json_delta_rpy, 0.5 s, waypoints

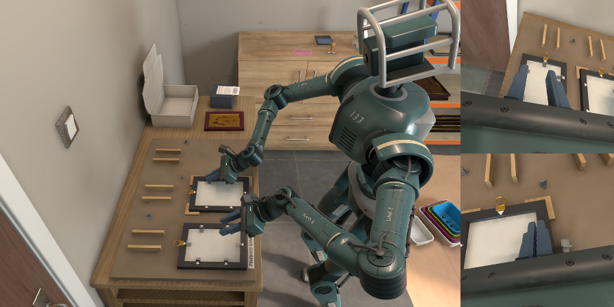R 573 -59 892, 80 -5 -60, 1 -100 9, 2. L 494 272 1037, 82 0 -57, 0 -100 1, 30. Base. Camera 444 871 1870, 4 -74 -67, -100 -3 -2

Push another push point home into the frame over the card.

{"right": {"position": {"x": 0.2, "y": 1.0, "z": 0.1}, "rotation": {"roll": 5.2, "pitch": 0.8, "yaw": 0.0}, "grip": 0.13}, "left": {"position": {"x": 0.6, "y": -2.0, "z": 0.7}, "rotation": {"roll": 0.1, "pitch": 0.0, "yaw": 0.0}}, "base": {"forward": 0.0, "left": -0.3, "turn_left": 0.0}}
